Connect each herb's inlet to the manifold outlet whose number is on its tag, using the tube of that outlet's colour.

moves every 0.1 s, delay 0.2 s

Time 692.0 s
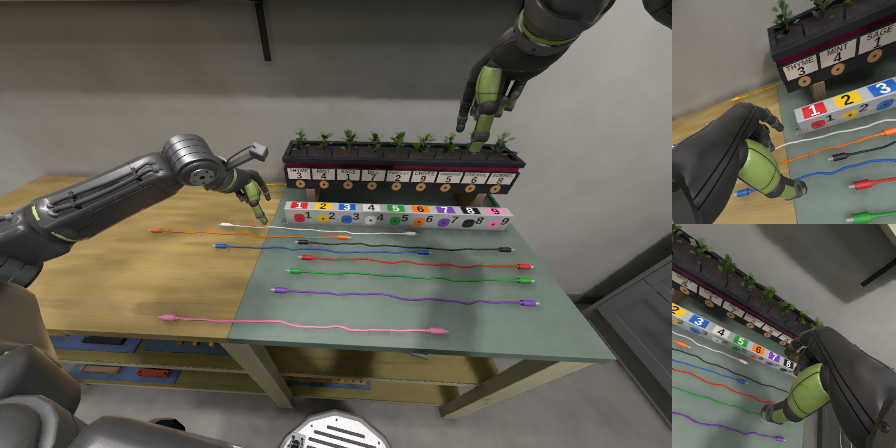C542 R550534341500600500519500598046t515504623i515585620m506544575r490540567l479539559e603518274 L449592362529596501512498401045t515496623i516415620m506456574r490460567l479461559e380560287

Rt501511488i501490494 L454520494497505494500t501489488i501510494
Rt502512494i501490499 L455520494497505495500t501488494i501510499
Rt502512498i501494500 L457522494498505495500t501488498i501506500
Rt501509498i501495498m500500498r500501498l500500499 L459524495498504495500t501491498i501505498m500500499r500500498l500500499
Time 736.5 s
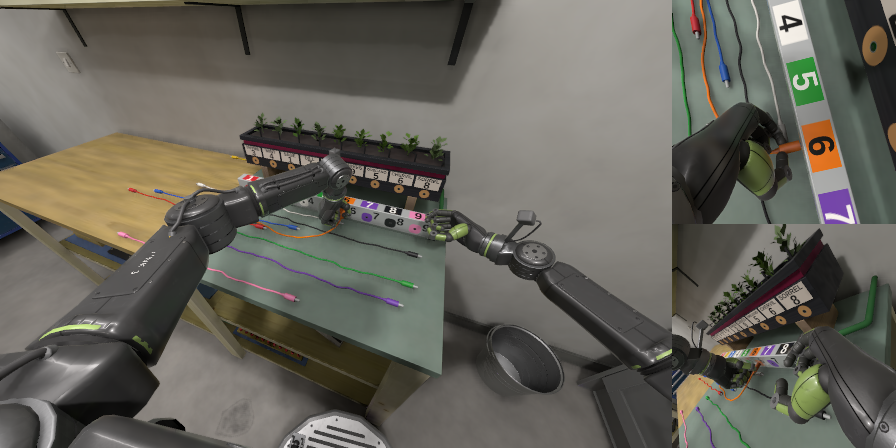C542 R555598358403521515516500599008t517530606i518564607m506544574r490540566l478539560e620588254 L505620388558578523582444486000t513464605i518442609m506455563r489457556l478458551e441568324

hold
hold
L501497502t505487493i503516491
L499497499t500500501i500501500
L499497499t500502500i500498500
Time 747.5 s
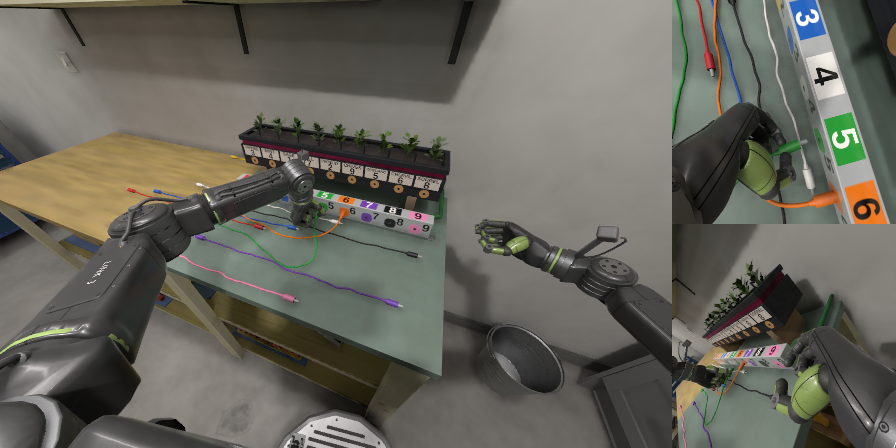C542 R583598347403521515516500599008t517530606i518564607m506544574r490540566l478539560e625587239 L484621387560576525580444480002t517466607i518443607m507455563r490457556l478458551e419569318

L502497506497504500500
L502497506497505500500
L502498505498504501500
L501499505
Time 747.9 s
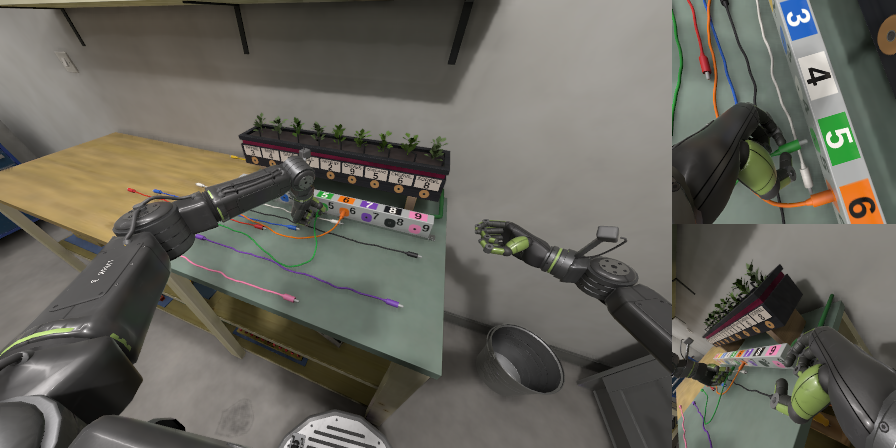C542 R583598347403521515516500599008t517530606i518564607m506544574r490540566l478539560e625587239 L485620389561577520579443478002t517466607i518443607m507455563r490457556l478458551e422569319

L501499504
L501499504
L500498504
L500498502
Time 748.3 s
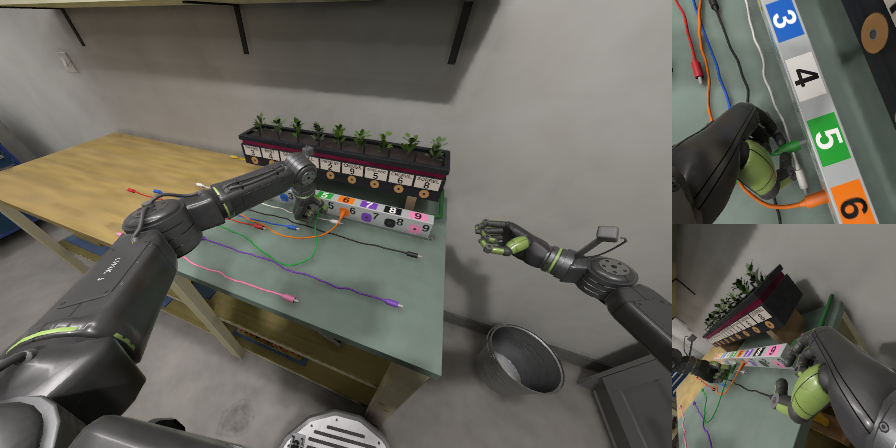C542 R583598347403521515516500599008t517530606i518564607m506544574r490540566l478539560e625587239 L486620391561578518579443477002t517466607i518443607m507455563r490457556l478458551e425568320

Lt502494497i501506496
Lt502492497i501507496
Lt502491496i501508495
Lt502488494i502511493
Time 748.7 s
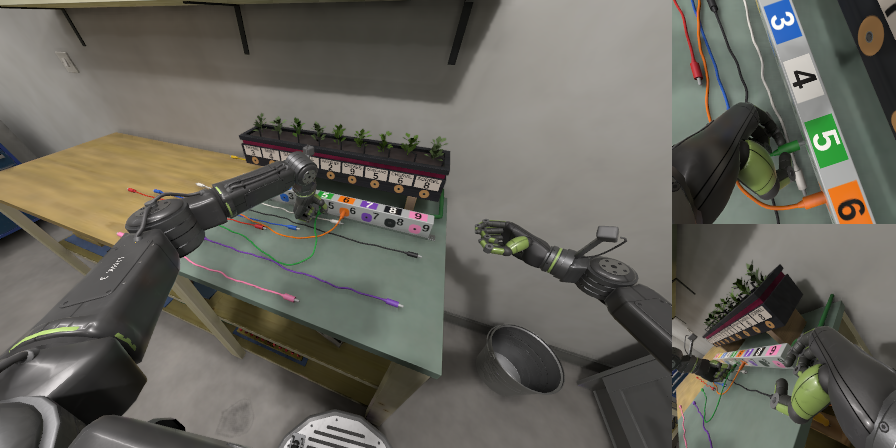C542 R583598347403521515516500599008t517530606i518564607m506544574r490540566l478539560e625587240 L486620392561578518579443477002t517466607i518442607m507455563r490457556l478458551e426568320

Lt504480489i504518488m500500501r500500501
Lt505475484i506523483
L501498503i506523482r499500500
L503498505502500499500t505475483m500500499
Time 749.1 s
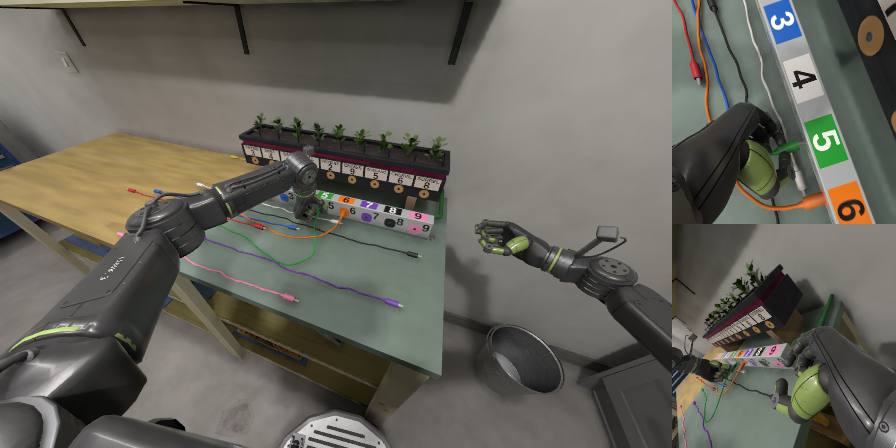C542 R583598347403521515516500599008t517530606i518564607m506544574r490540566l478539560e625587240 L486620392560578518579444477001t517465606i518442607m507455564r490457557l478458551e426568320

L503497506t505475484i506524481
L504497507502501499500r500499499
L505496508503501498500
L505497510504500498500
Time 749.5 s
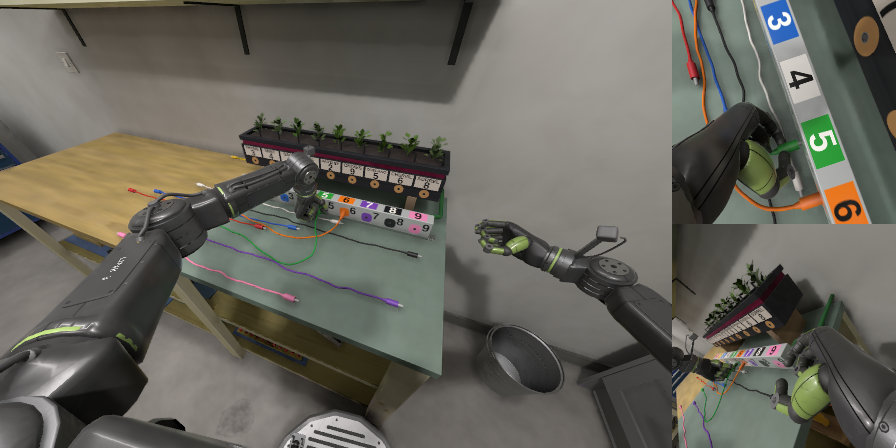C542 R583598347403521515516500599008t517530606i518564607m506544574r490540566l478539560e625587240 L487620394561577519579443476000t516464606i518442608m507455563r490457556l478458551e427569321

L506496511t505476483i506524482
L507496511503500498500
L507496510
hold
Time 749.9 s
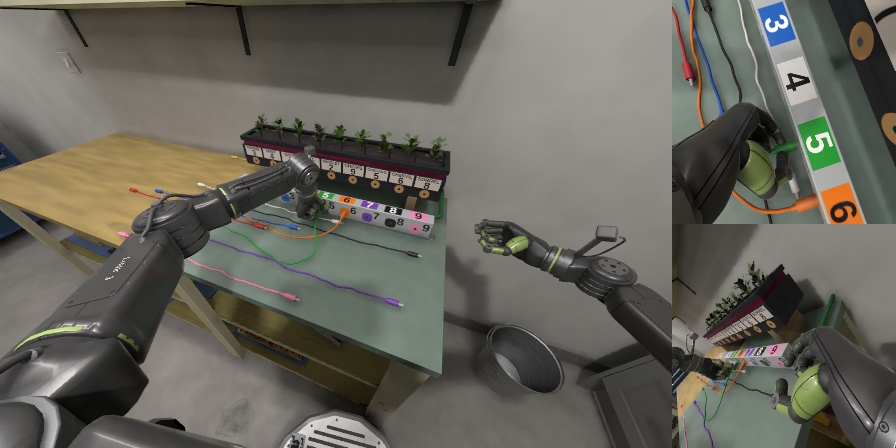C542 R583598347403521515516500599008t517530606i518564607m506544574r490540566l478539560e625587241 L488620396562575522578443475000t514463605i518441608m507455563r490457556l478458551e428569322

hold
L502496503t504486492i503515491
L499497499t500499499i500502499e493495499
L499498499t500502500i500499500e495497499
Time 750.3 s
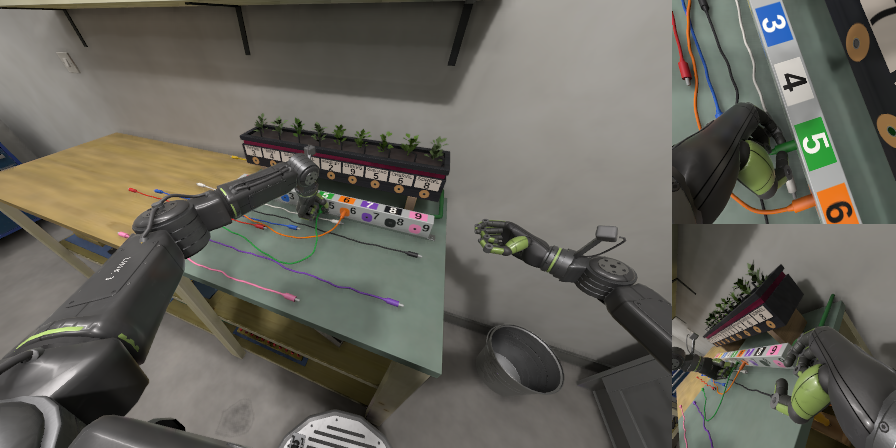C542 R583598347403521515516500599008t517530606i518564607m506544574r490540566l478539560e625587240 L487620395562575523578443475000t514463605i519441608m507455563r490457556l478458551e427569321

Lt499504500i499496500
L501498499500501500500t500505501i499496500
L500498498i500497500
Lt500501500
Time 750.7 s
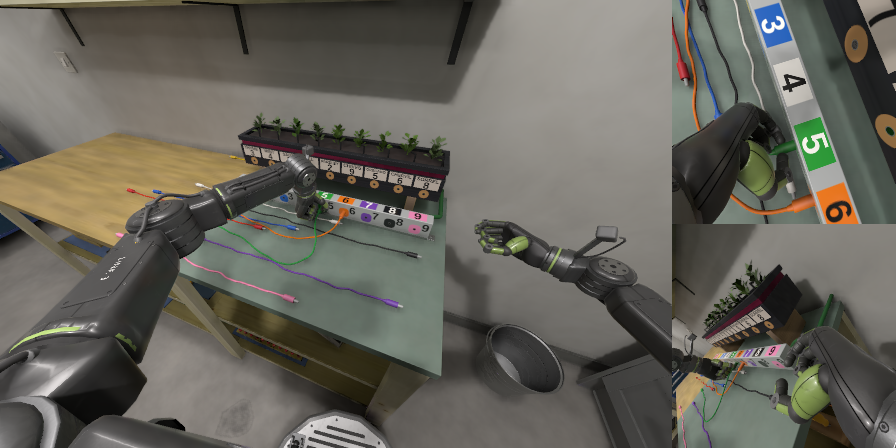C542 R583598347403521515516500599008t517530606i518564607m506544574r490540566l478539560e625587239 L487620395563575523578443474006t514467606i518438608m507455563r490457556l478458551e425569320

L497497498
L492491496t502499499m500501504r500501502l500501501
L485484493t503501500i500500499m500501506r500502506l500501503
L480481485m500500507r500501504
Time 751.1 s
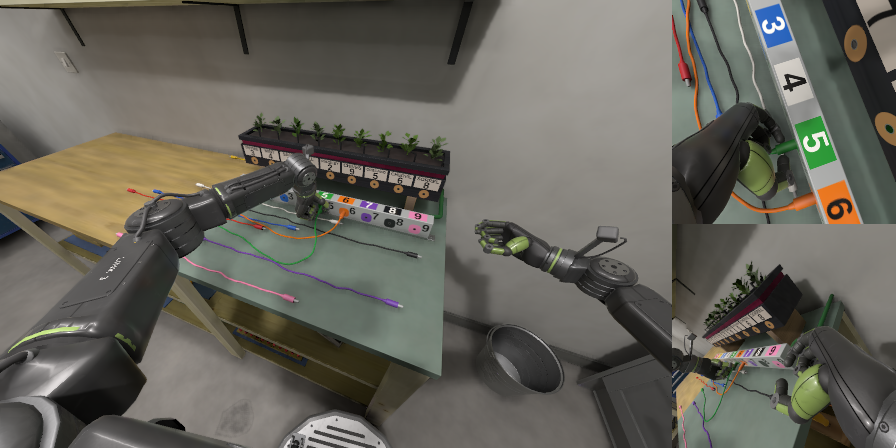C542 R583598347403521515516500599008t517530606i518564607m506544574r490540566l478539560e625587239 L486618394563575522578443474008t514468606i518436609m507456563r490457556l478459551e424568320

L480482479t502501501m500500506r500503504l501501506
L486489485m500500505r500502504
Ll500500503
L500500499m499500502l500500502
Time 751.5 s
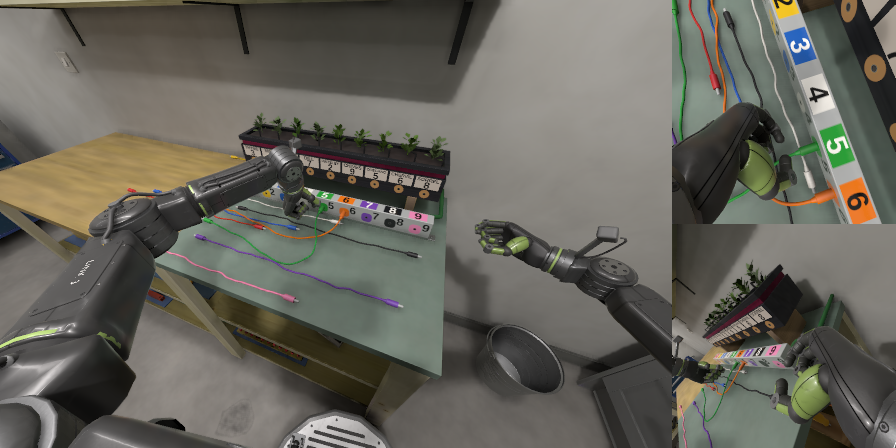C542 R583598347403521515516500599008t517530606i518564607m506544574r490540566l478539560e625587239 L479612388563575523578443474008t517470606i518436608m507456572r490460562l478460557e414566317

Lr500500502
L499498497m500500501
L496492490r500499501
L494486482501501500500r500499501l501501501
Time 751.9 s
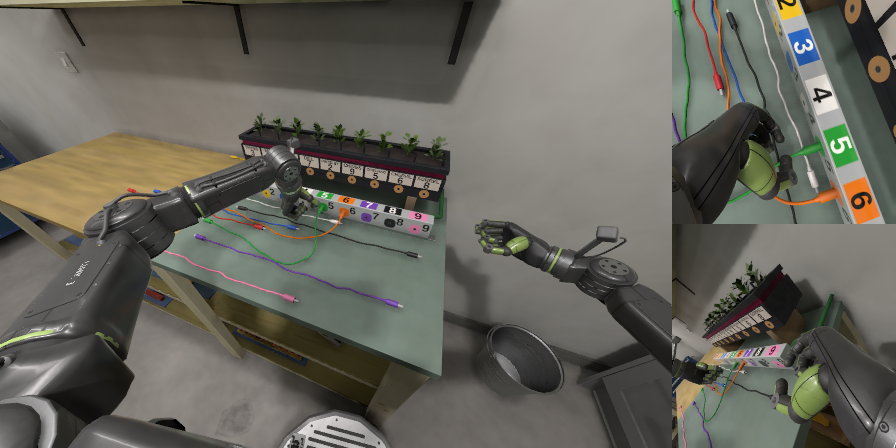C542 R583598347403521515516500599008t517530606i518564607m506544574r490540566l478539560e625587239 L479612387563575522578443474009t517470606i518436608m506456574r490461565l478460559e414566316

L501487474502504500500e486494494
L510491469503509501500e489495495
L515496471504513502500
L517499474505516502500
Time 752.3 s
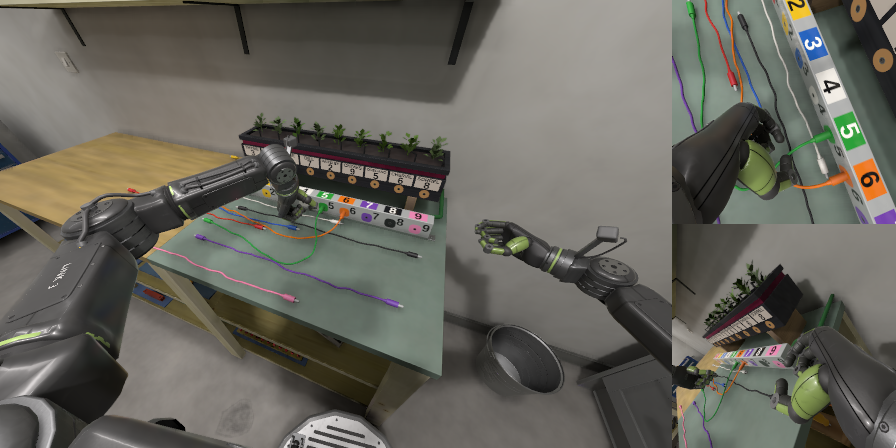C542 R583598347403521515516500599008t517530606i518564607m506544574r490540566l478539560e625587239 L480607377564575520576444467009t517470606i518436608m506456574r490460566l479461560e408564314

L518501476505517502500
L518501477505517502500
L518500477505517502500
L518500476506517503500
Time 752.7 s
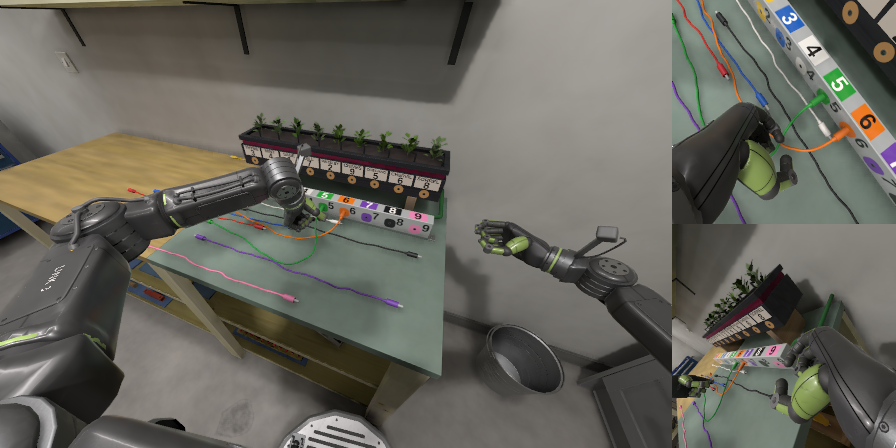C542 R583598347403521515516500599008t517530606i518564607m506544574r490540566l478539560e625587239 L488608366565576510567450445009t517470606i518436608m506456574r490460566l479461560e406565313

L518500477506517502500
L519500476505517502500e503498502
L518500477505517502500
L518499477506517502500
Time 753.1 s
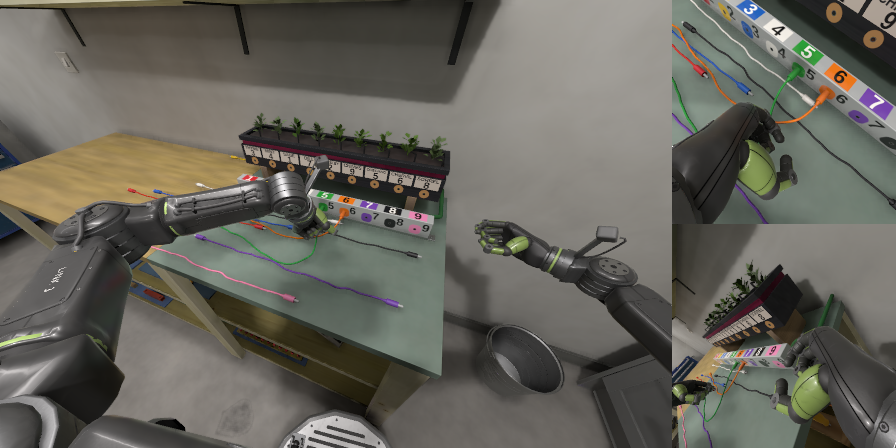C542 R583598347403521515516500599008t517530606i518564607m506544574r490540566l478539560e625587240 L498608354563578499549459423009t517470606i518436608m506456574r490460566l479461560e407565313

L518499477505516502500
L519499476505516502500
L519499476506517502500
L518499477505517502500
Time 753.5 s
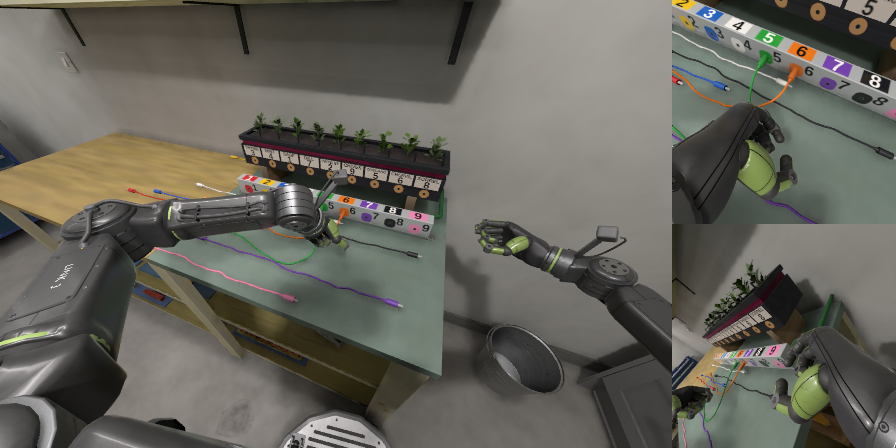C542 R583598347403521515516500599008t517530606i518564607m506544574r490540566l478539560e625587240 L505608345559580491532466412009t517470606i518436608m506456574r490460566l479461560e409565314

L518499477505517502500
L518499477506517502500e511498505
L519498476506517502500e512496506
L519498476505517502500
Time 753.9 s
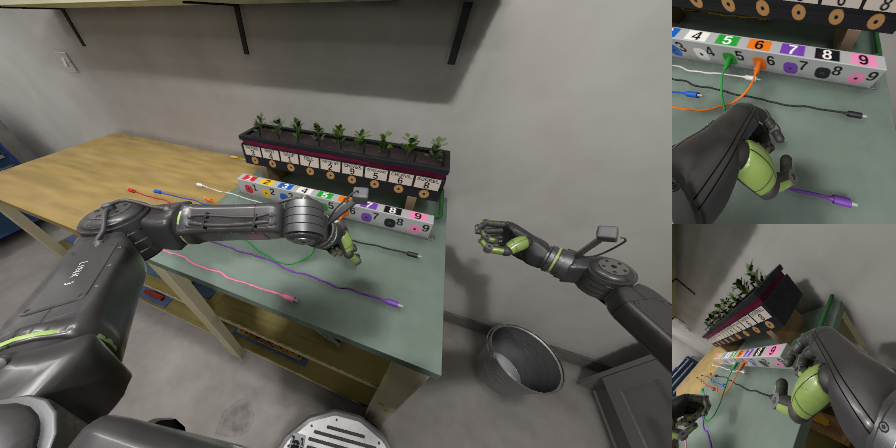C542 R583598347403521515516500599008t517530606i518564607m506544574r490540566l478539560e625587240 L513608335553583483509475404009t517470606i518436608m506456574r490460566l479461560e413566316

L519498477505516502500
L518498477506516502500
L518500476506517502500
L518503477505516502500
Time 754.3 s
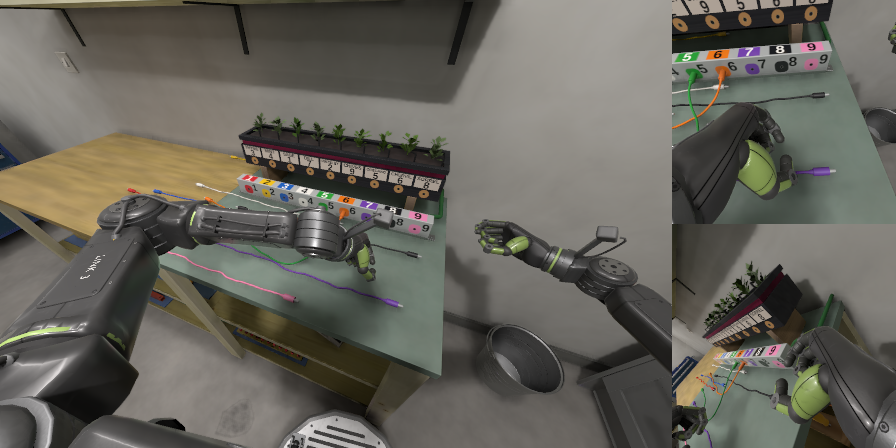C542 R583598347403521515516500599008t517530606i518564607m506544574r490540566l478539560e625587240 L522608325545587478485483403009t517470606i518436608m506456574r490460566l479461560e420565319

L515513481504513502500
L510523486503509501500e511512501
L504525492e505513499
L500521497500501500500
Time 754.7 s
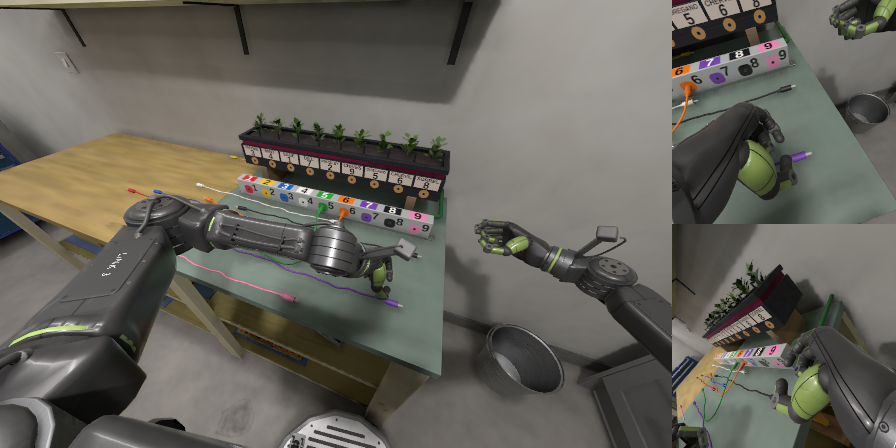C542 R583598347403521515516500599008t517530606i518564607m506544574r490540566l478539560e624587240 L528614317537589475466488407009t517470606i518436608m506456574r490460566l479461560e426568321

L499512500
L499503500
hold
hold
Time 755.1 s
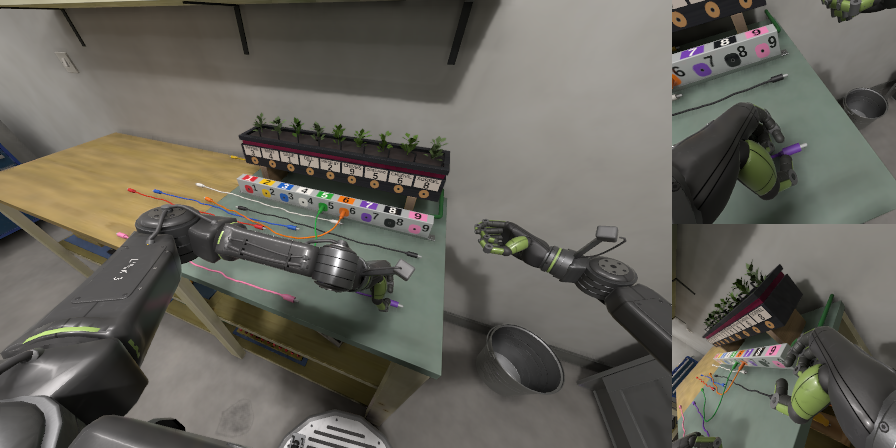C542 R583598347403521515516500599008t517530606i518564607m506544574r490540566l478539560e625587240 L529620316537589475465488407009t517470606i518436608m506456574r490460566l479461560e427571320

L501505502
L504512505
L503515505
L501515502
L499513500
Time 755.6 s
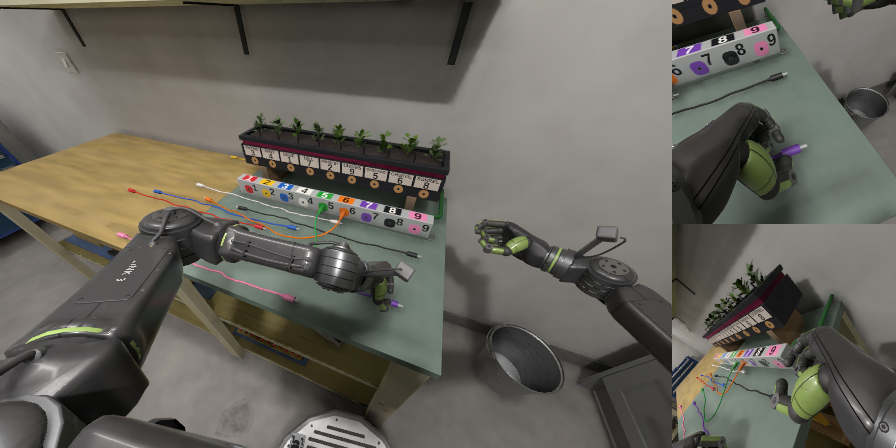C542 R583598347403521515516500599008t517530606i518564607m506544574r490540566l478539560e625587240 L530624318537589475465488407009t517470606i518436608m506456574r490460566l479461560e428574320

L499510499
hold
hold
Li499499502
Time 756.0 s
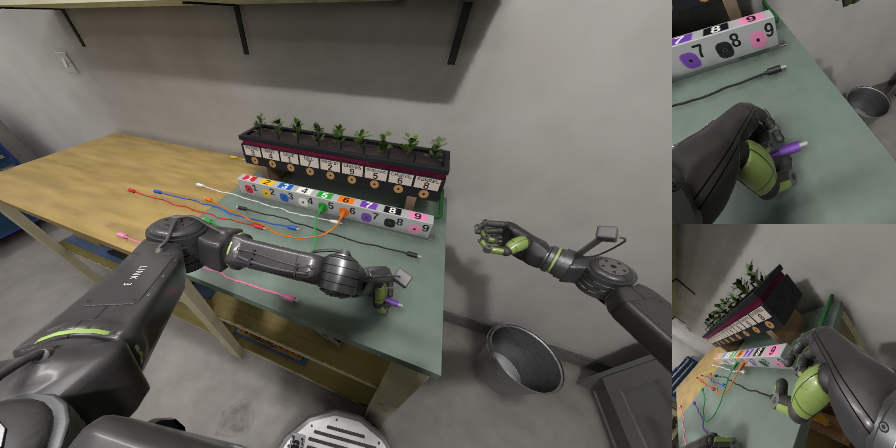C542 R583598347403521515516500599008t517530606i518564607m506544574r490540566l478539560e625587240 L531628318537589475465489407008t517470606i518437606m506456574r490460566l479461560e428576319

Li499498502
L498503498i499498503
Lt501495500i500503502
L498502498
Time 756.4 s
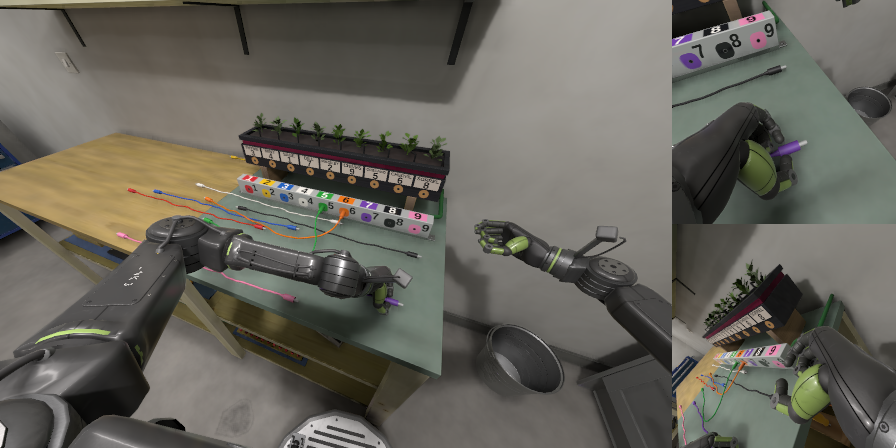C542 R583598347403521515516500599008t517530606i518564607m506544574r490540566l478539560e625587240 L531628318537589475465489407008t517470606i518437606m507456574r490460566l479461560e428577319

L498502498i500504501
Lt500499500i500502501
Lt500500498i500502499r500500499l500500499
L498500498t500496497i501505498m500500497r500500497l500500497
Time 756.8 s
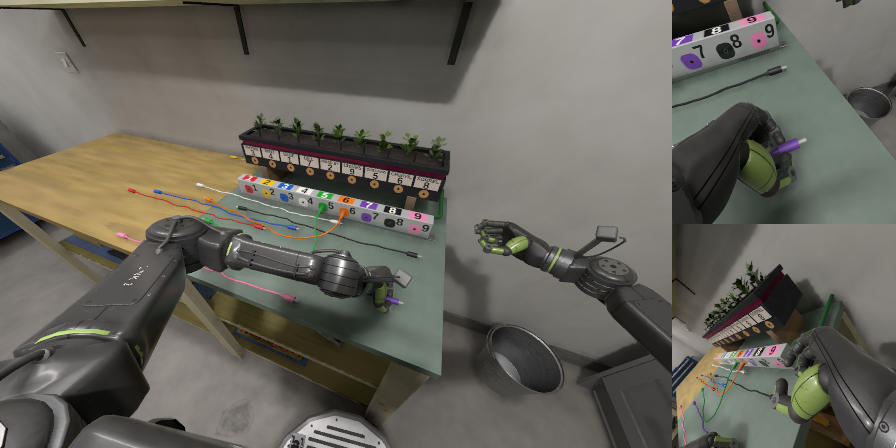C542 R583598347403521515516500599008t517530606i518564607m506544574r490540566l478539560e625587240 L531628318537589475465489407003t518466607i518440607m507456574r490460566l479461560e428576319

L498499498t501492495i501507496l501500497
Lt501493497i501506498m500500497r500500497
Lt501495498i501504499m500500497r500500497l501499497
Lt500498500i500503500m500500497
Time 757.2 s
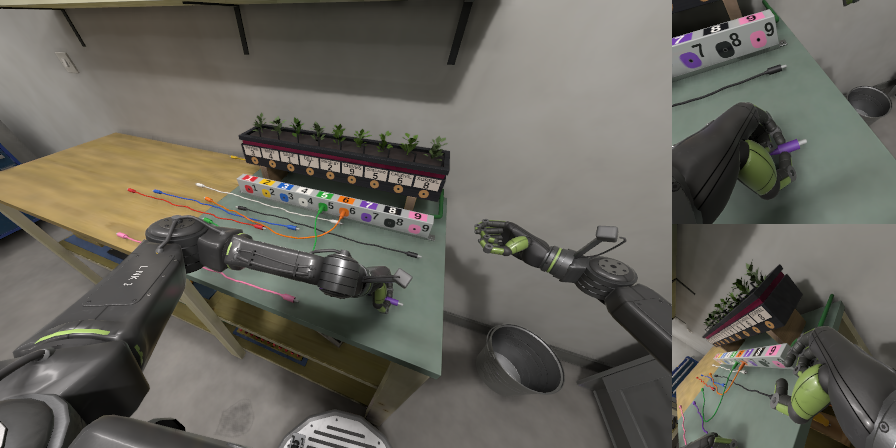C542 R583598347403521515516500599008t517530606i518564607m506544574r490540566l478539560e625587240 L530628318537589475465488407001t518465605i518442606m507456571r490460563l479461557e428576319

Lm500500497r500500497
L499496499t500496499i500503499m500500497r500500497l500500498
L499485499t501496498i501504498m500500497l500500498e501489503
L499476500499497499500t501494498i501505498m500500497r500499497l500500498e501485504
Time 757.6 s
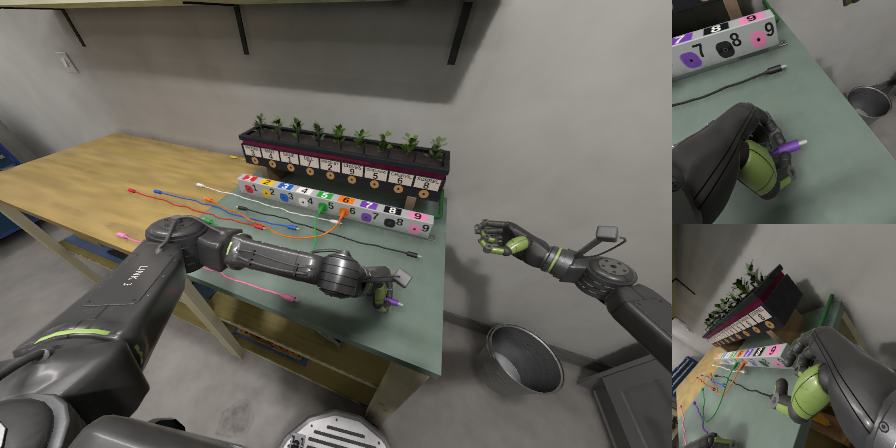C542 R583598347403521515516500599008t517530606i518564607m506544574r490540566l478539560e625587240 L530628318537589475465488407002t518466606i518441607m507456568r490460560l479460555e428576319

L498475502497490498500m500500497l500499498e502489503
L497479506495485498500m500499498
L496482511494483498500m500499498r500499499
L495486516494482498500
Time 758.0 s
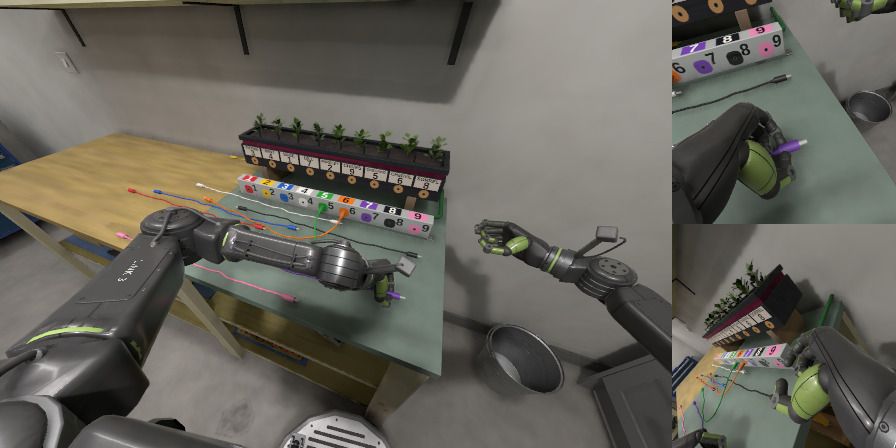C542 R583598347403521515516500599008t517530606i518564607m506544574r490540566l478539560e625587240 L530619319541588476474486404001t518465606i518442608m507456564r490459557l479460552e428571320

L494490519495482498500r499499499l500499499
L494493520495483498500
L494494520495482497500
L495495520494482497500e503498501
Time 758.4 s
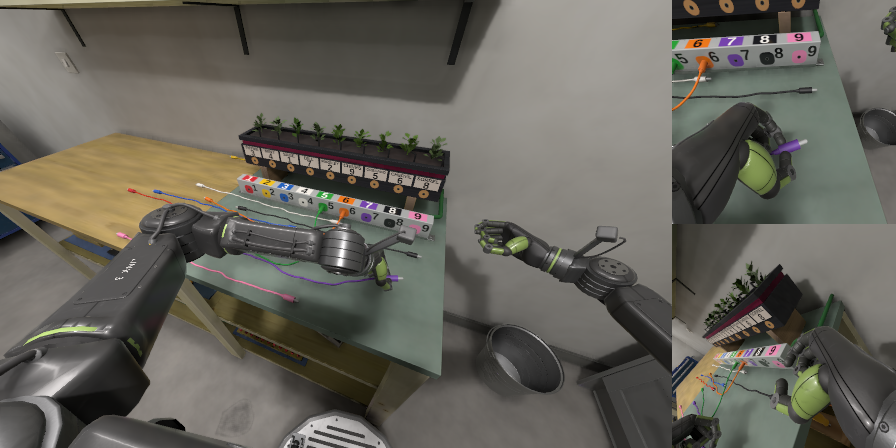C542 R583598347403521515516500599008t517530606i518564607m506544574r490540566l478539560e625587240 L529614327549585481500478402002t518465606i518442608m507455563r490458556l478459551e428571321

L495495520494483498500
L494496521495483498500
L494497521495482498500
L494497521495482498500
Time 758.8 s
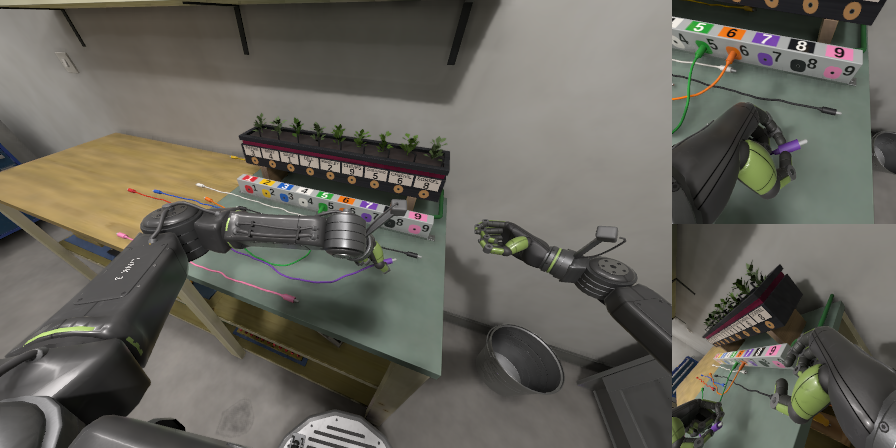C542 R583598347403521515516500599008t517530606i518564607m506544574r490540566l478539560e625587240 L527612336557581488525469408002t518465606i518442608m507455563r490458556l478458551e430571321

L494497520495482498500
L494497520495482497500
L494498520494482497500
L494498521494483498500e508498502
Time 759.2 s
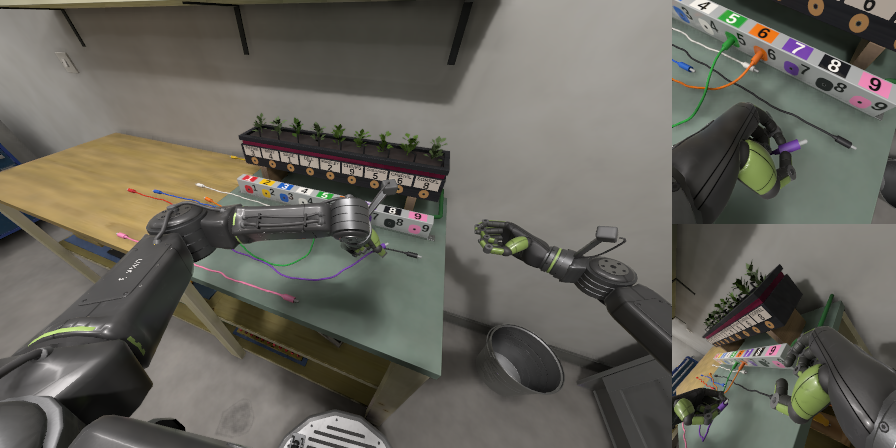C542 R583598347403521515516500599008t517530606i518564607m506544574r490540566l478539560e625587239 L525611346561579498548461421002t518465606i518442608m507455563r490458556l478458551e432572321

L495499521495483498500e509497502
L495499521495482498500e511498502
L495499520495482498500
L495501520495482497500
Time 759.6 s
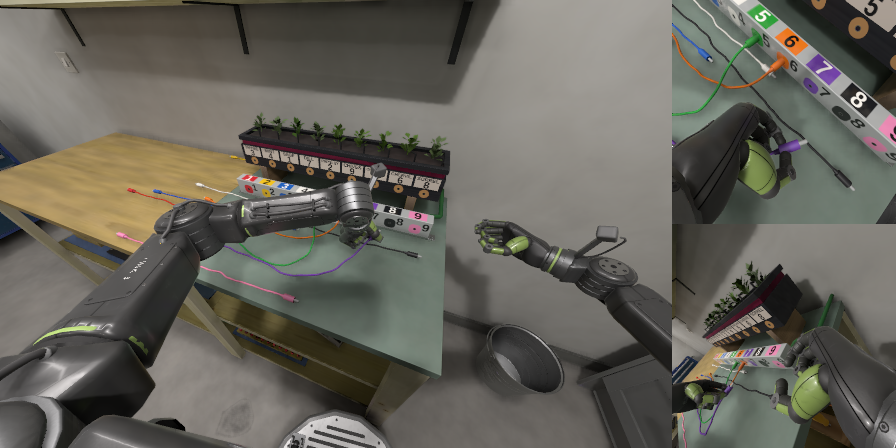C542 R583598347403521515516500599008t517530606i518564607m506544574r490540566l478539560e625587239 L523611356563577508565453440002t518465606i518442608m507455563r490458556l478458551e436571322

L494503520495482497500
L494505520495483498500
L495509517495483498500
L496514515495485498500
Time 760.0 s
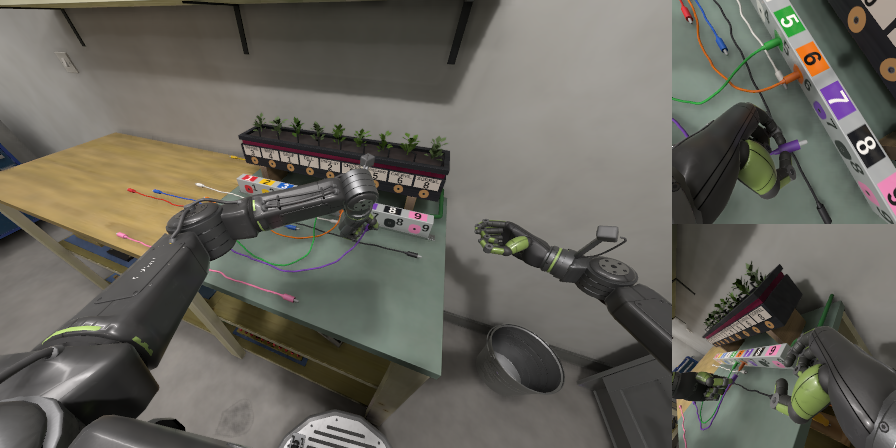C542 R583598347403521515516500599008t517530606i518564607m506544574r490540566l478539560e625587239 L521612366562576519576446464002t518465606i518442608m507455563r490458556l478458551e441572322

L496517513
L496516510500498499500
L497509505t501496498i501506497r500499500
hold
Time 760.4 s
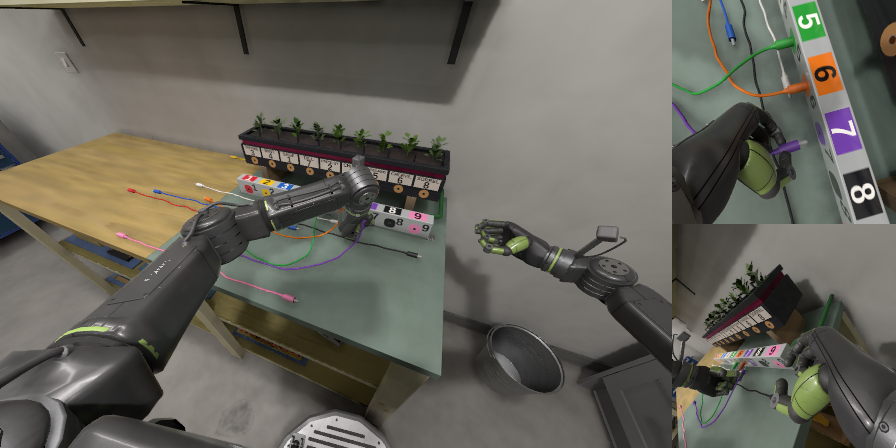C542 R583598347403521515516500599008t517530606i518564607m506544574r490540566l478539560e624587239 L519619373560576525580443480002t518465606i518442608m507455563r490458556l478458551e444575321

hold
hold
hold
L501498505499500501500
